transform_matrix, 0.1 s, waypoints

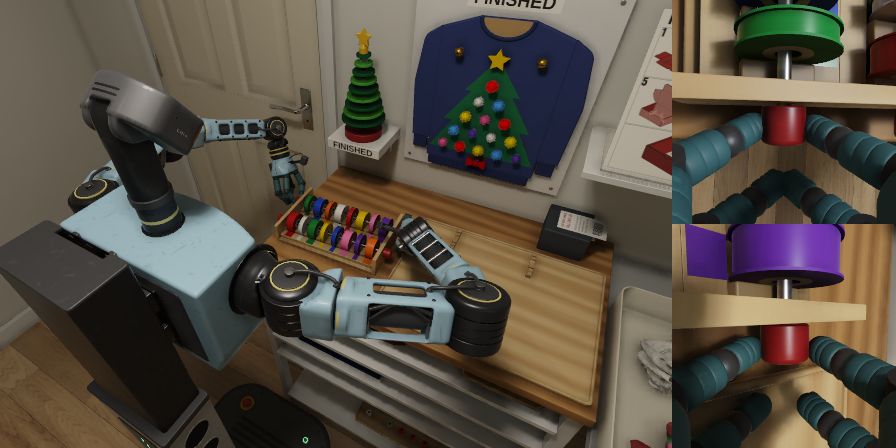R 559 -248 40, 67 31 -68, 70 3 71, 23, tips 19 -19 131, 19 20 131, -19 15 131, -19 -15 131. L 543 128 39, -26 -39 -89, -95 -5 30, 17, tips 18 16 130, 19 -17 130, -19 -5 130, -19 5 130. Base. Camera -219 -510 802, 63 40 -66, 51 -86 -4
right matrix: -0.240 0.704 0.668 0.559 0.951 0.032 0.307 -0.248 0.195 0.709 -0.677 0.040; gripper: 0.023; thumb: 0.019 -0.019 0.131; index: 0.019 0.020 0.131; middle: -0.019 0.015 0.131; ring: -0.019 -0.015 0.131
left matrix: 0.156 -0.954 -0.257 0.543 -0.921 -0.046 -0.388 0.128 0.358 0.297 -0.885 0.039; gripper: 0.017; thumb: 0.018 0.016 0.130; index: 0.019 -0.017 0.130; middle: -0.019 -0.005 0.130; ring: -0.019 0.005 0.130
base: 0.000 0.000 0.000

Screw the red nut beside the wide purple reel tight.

right matrix: -0.190 0.851 0.489 0.560 0.954 0.042 0.298 -0.248 0.233 0.523 -0.820 0.040; gripper: 0.004; thumb: 0.019 0.009 0.116; index: 0.019 -0.020 0.106; middle: -0.019 -0.023 0.105; ring: -0.019 0.022 0.105
left matrix: 0.064 -0.998 -0.028 0.542 -0.927 -0.049 -0.372 0.128 0.370 0.049 -0.928 0.039; gripper: 0.003; thumb: 0.018 -0.008 0.117; index: 0.020 0.022 0.104; middle: -0.019 0.029 0.102; ring: -0.019 -0.029 0.102
base: 0.000 0.001 -0.001
